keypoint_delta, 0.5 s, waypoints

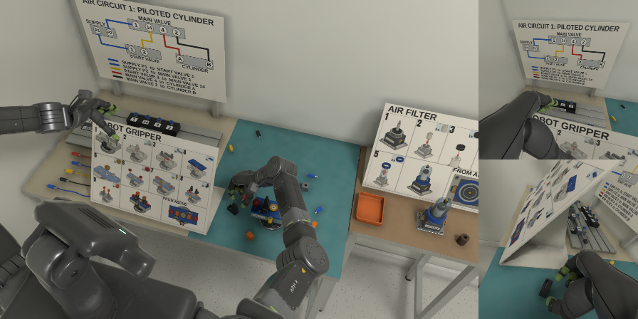R -1 1098 732, -19 96 -21, -75 0 66, 18, tips 15 24 124, 15 70 126, 6 43 74, -9 40 66, -21 39 60. L -357 835 824, 57 81 13, 23 0 -97, 96, tips 15 12 123, 21 -106 124, 4 -106 125, -13 -107 122, -28 -104 102. Base. Camera 1159, 0 77 64, 100 0 0

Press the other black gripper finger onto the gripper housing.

R490525493497501503504501498t500501500i500500500m500500500r500500500l500500500 L500500500500500499500500499 B500500500
